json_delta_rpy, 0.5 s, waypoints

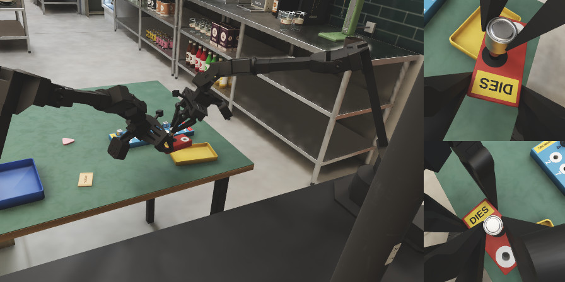R 431 -34 940, 13 48 -87, 96 -27 -1, 17. L 417 0 895, 14 -60 -79, -97 -23 1, 44. Camera -365 344 1422, 73 -46 -50, -48 -87 11

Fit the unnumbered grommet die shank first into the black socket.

{"right": {"position": {"x": -0.5, "y": 0.3, "z": -2.3}, "rotation": {"roll": -0.2, "pitch": 0.2, "yaw": 0.4}, "grip": 0.11}, "left": {"rotation": {"roll": 0.1, "pitch": 0.0, "yaw": 0.0}, "grip": 0.60}}
